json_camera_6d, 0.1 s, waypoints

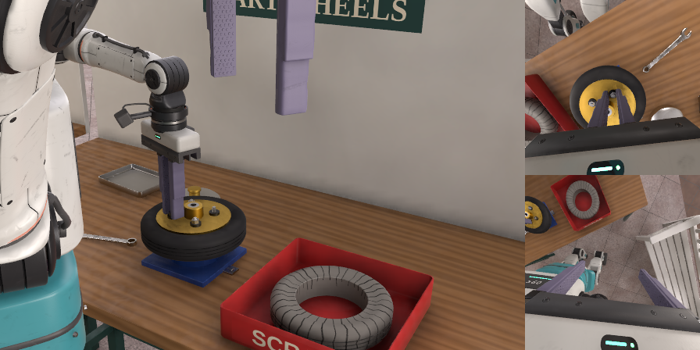R -8 -85 531, -1 92 39, 44 35 -82, 128. L -170 65 1139, -1 92 39, -65 -30 70, 18. Base. Camera 620, 1 -92 -39
{"right": {"position": [-0.008, -0.085, 0.531], "rotation": [0.896, -0.164, 0.412, 0.443, 0.353, -0.824], "gripper": 0.128}, "left": {"position": [-0.170, 0.065, 1.139], "rotation": [-0.762, 0.241, -0.601, -0.648, -0.304, 0.698], "gripper": 0.018}, "base": [0.000, 0.000, 0.000]}

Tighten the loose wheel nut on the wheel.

{"right": {"position": [-0.007, -0.085, 0.531], "rotation": [0.896, -0.164, 0.412, 0.443, 0.353, -0.824], "gripper": 0.128}, "left": {"position": [-0.170, 0.034, 1.136], "rotation": [-0.762, 0.246, -0.599, -0.648, -0.304, 0.699], "gripper": 0.028}, "base": [0.000, 0.000, 0.000]}
